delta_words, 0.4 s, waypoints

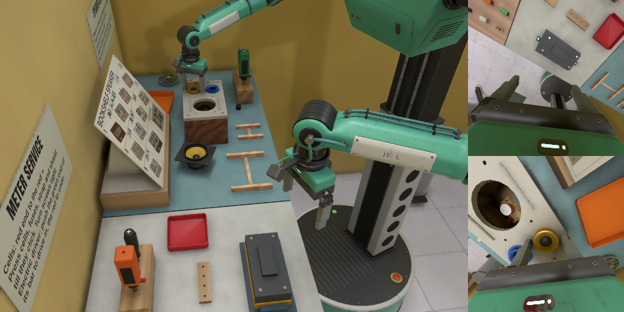R -170 815 1368, 0 100 -1, -95 0 32, 62. L 141 630 576, 0 100 0, -46 0 89, 110. Base. Camera 963, -1 65 76, 100 1 0

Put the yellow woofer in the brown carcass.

R left 1 up 6 tipaway 0 open 1 L right 0 tipaway 0 B500500500
